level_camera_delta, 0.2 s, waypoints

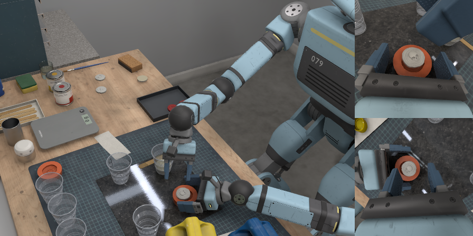R 31 879 770, -4 85 -53, -100 0 6, 54. L 58 950 757, -93 30 21, 22 0 98, 94. Camera 987, 2 65 76, 100 -3 0

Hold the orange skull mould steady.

R500502498500500500500 L501500499501501500500
